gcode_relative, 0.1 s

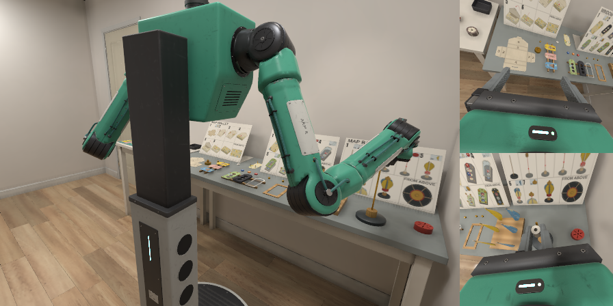R 443 -567 257, 76 10 -64, 13 -99 -1, 17. L 330 560 302, 76 -22 -61, -17 -97 15, 110. Base. Camera -557 -529 500, 81 53 -26, 55 -83 2

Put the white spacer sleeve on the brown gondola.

T1 G91 G1 X7.7 Y0.5 Z-1.2 A0.0 B0.0 C0.0 S0.5
